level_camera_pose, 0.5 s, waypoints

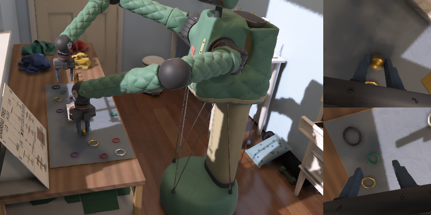R -475 883 1838, 0 100 0, 96 1 29, 62. L -294 940 1416, 0 100 0, 77 0 64, 31. Base. Camera 973, 4 49 87, 100 -8 0
R381721709500600500596501529062 L426735604500600500577500564031 B500500500

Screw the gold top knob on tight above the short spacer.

R380721706 L426732604500600500577500564017
